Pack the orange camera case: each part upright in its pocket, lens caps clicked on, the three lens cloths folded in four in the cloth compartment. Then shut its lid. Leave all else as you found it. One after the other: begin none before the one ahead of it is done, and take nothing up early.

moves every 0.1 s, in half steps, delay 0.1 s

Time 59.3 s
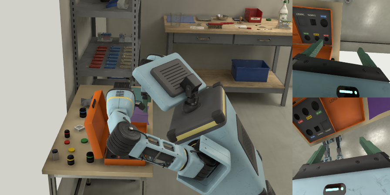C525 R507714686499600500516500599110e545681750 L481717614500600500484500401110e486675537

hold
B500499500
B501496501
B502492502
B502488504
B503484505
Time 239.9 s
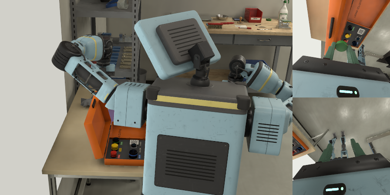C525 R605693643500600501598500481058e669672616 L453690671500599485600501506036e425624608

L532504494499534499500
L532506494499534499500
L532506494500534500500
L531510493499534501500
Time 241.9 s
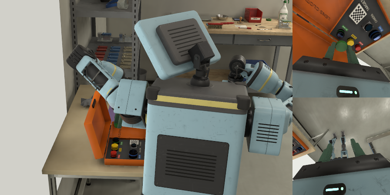C525 R605693643500600501598500481058e669672616 L470735666482598490545499411036e435634630

L492552500
L494540500
L497530500
L497526500
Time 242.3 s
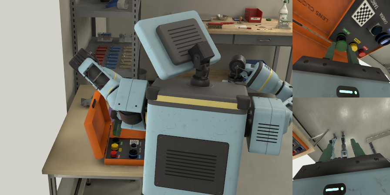C525 R605693643500600501598500481058e669672616 L468747666482598491543499410036e437639634

L497516500
L500508500
hold
L500500500501502501500
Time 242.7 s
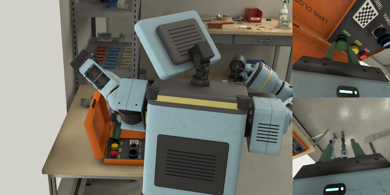C525 R605693643500600501598500481058e669672616 L468750666482598491543499410036e438641636

hold
L500500500500500500500
hold
hold
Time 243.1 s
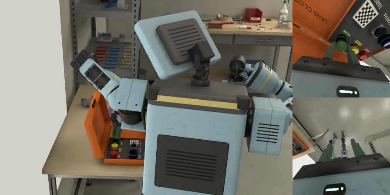C525 R605693643500600501598500481058e669672616 L468750666481598491542500409036e438641636

L500502500
L500504500
L499506501
L499510501
L499510501
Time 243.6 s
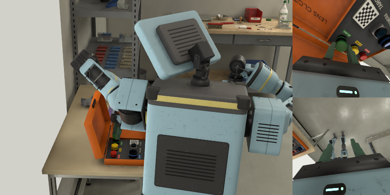C525 R605693643500600501598500481058e669672616 L468751666482598491543500409036e438641636

L500508500
L501504501
L501504501
L500504500
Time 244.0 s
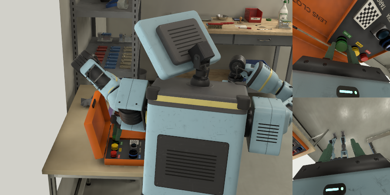C525 R605693643500600501598500481058e669672616 L468752667482598491543500409036e439642637

L500504500
L500504500
hold
hold
